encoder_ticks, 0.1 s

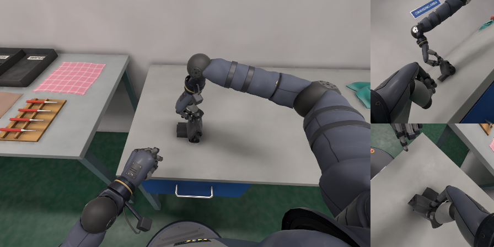R joints 73 34 -78 94 80 -84 -18, 510 -132 888, -11 -43 -90, 22 87 -45, 2, tips 15 33 125, 20 50 125, 4 51 126, -13 48 122, -28 49 109. L joints -16 26 -31 137 8 -32 5, 374 20 877, 49 -41 -77, -59 49 -64, 0, tips 21 -44 80, 18 -48 125, 6 -43 75, -10 -40 66, -22 -38 60. Torso joints 671. Base. Head -12 52. Camera 124 -15 1375, 60 -13 -79, -21 -98 0
2884,2439,1161,3120,2958,1098,1848,2,15,33,125,20,50,125,4,51,126,-13,48,122,-28,49,109,1860,2344,1694,3611,2139,1684,2105,0,21,-44,80,18,-48,125,6,-43,75,-10,-40,66,-22,-38,60,671,0,0,2048,1912,2639

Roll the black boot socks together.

2891,2414,1152,3103,2951,1083,1858,0,17,53,118,20,40,121,5,46,123,-13,47,122,-28,49,109,1861,2345,1695,3611,2141,1686,2106,0,21,-45,80,17,-48,124,6,-43,74,-10,-40,66,-23,-38,60,671,0,0,2048,1913,2639
